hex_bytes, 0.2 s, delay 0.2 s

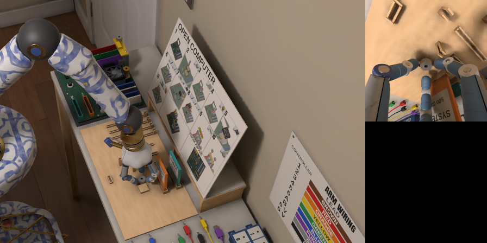R -25 1480 956, 14 99 -5, 82 -9 56, 31, tips 0 -23 147, 21 12 146, -20 11 146. Base. Camera 1516, 5 78 62, 100 -6 0

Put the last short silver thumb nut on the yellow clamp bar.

8047FD827800800800C90800800800800800800800800800800800800
